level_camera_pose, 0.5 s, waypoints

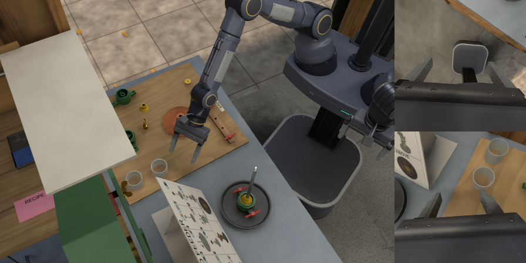R -49 1209 651, -32 76 -56, -86 0 50, 76. L 475 1004 572, 0 100 0, -78 0 62, 110. Base. Camera 1306, 0 85 52, 100 0 0
R488802413468576444414500550076 L619751393500600500422500562110 B500500500

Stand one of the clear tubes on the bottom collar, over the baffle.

R473806416461576449420500561076
